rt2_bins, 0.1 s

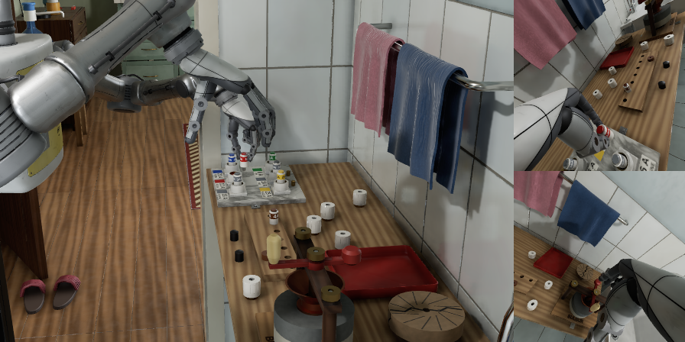R 536 -289 1169, 0 0 -100, 100 0 0, 104, tips 9 -10 133, 25 112 135, 7 113 135, -11 113 131. L 526 341 916, 0 -1 -100, -90 44 -1, 7, tips 16 -33 134, 17 -64 135, 7 -49 68, -11 -46 60. Base. Camera 625 -1321 1492, -4 94 -35, 100 4 0

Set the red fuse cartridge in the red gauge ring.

0 128 128 128 128 128 128 0 128 128 128 128 128 128 128 128 128 128 128 128 122 146 127 128 128 132 255 128 128 128 128 128 128 128 128 128 128 128 128 128 128 128
